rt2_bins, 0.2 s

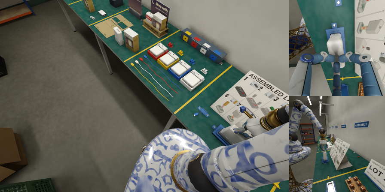R 338 -193 144, -1 0 -100, 45 -89 0, 10, tips 0 -14 132, 11 6 132, -11 6 132. Base. Camera -2 180 788, 42 21 -88, 44 -90 0

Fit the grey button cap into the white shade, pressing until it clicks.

0 128 128 125 128 128 128 255 128 128 128 128 128 128 128 128 128 128 128 128
